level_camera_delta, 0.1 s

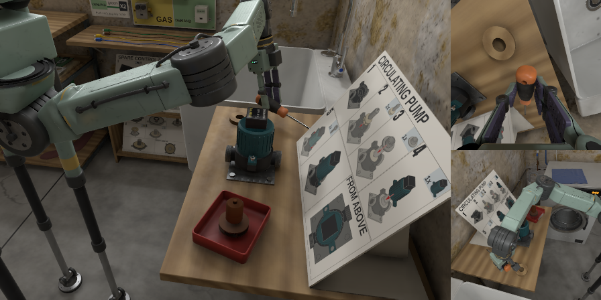R 135 442 840, 22 96 -16, 59 0 81, 33. Base. Camera 511, 1 60 80, 100 -2 0

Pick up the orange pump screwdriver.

R492483515510533510493 B500500500
